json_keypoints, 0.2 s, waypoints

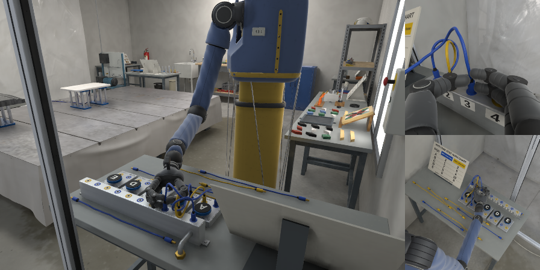R 937 -350 104, 98 14 -13, 13 -99 -10, 2, tips 0 -16 159, 15 4 159, -15 14 160. Base. Camera 1641 -108 605, -93 -15 -34, -16 99 0
{"arm": {"points": [819.1, -366.5, 119.8, 935.5, -338.7, 105.4, 938.3, -360.8, 103.2], "thumb": [0.0, -15.9, 158.7], "index": [15.2, 4.2, 159.0], "middle": [-15.2, 13.6, 160.5]}, "base": [0.0, 0.0, 0.000]}

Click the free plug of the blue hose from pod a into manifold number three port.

{"arm": {"points": [818.6, -366.1, 118.1, 933.2, -324.4, 105.2, 939.6, -374.5, 100.2], "thumb": [0.0, -33.9, 162.7], "index": [15.2, 30.2, 165.0], "middle": [-15.2, 30.6, 164.5]}}
